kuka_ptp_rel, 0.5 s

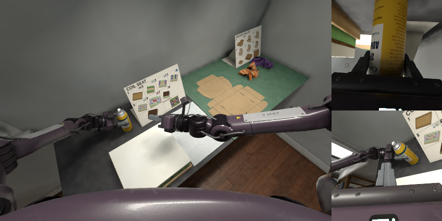R joints 84 45 -124 121 15 -13 -64, 442 62 340, 41 85 -34, 53 -52 -67, 0. L joints 46 53 -88 62 -7 39 49, 569 258 126, 43 -75 -50, 86 50 -1, 65. Torso joints 935. Base. Head 0 54. Camera 131 2 817, 59 0 -81, 0 -100 0

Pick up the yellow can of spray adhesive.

R: GRIP(0.2)
L: PTP_REL {A1 5.83, A2 11.05, A3 2.88, A4 16.45, A5 -7.14, A6 -5.31, A7 2.58}
L: GRIP(54.6)
